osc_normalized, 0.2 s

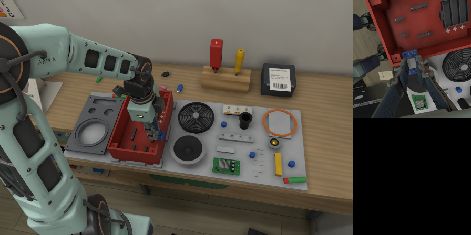R 366 -50 152, 0 -1 -100, 100 -2 0, 17. Base. Camera -47 -259 862, 55 17 -82, 17 -98 -9

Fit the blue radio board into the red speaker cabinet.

[-0.034, 0.253, -0.102, 0.000, 0.000, 0.000, 0.87, 0.000, 0.000, 0.000]
